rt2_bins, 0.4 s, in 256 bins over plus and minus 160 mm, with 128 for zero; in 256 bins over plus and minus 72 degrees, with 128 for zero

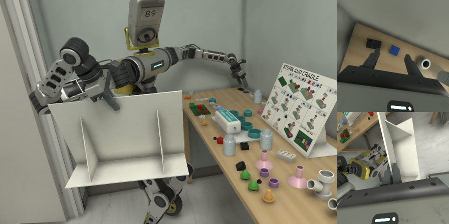R 219 -441 301, 12 45 -88, 50 -79 -34, 3. L 344 719 65, 31 32 -89, 73 -69 1, 68. Base. Camera 753 -1004 552, -48 80 -36, 87 49 -9

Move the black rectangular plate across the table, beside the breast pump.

0 128 128 128 128 128 128 254 109 171 122 128 129 128 98 128 128 128
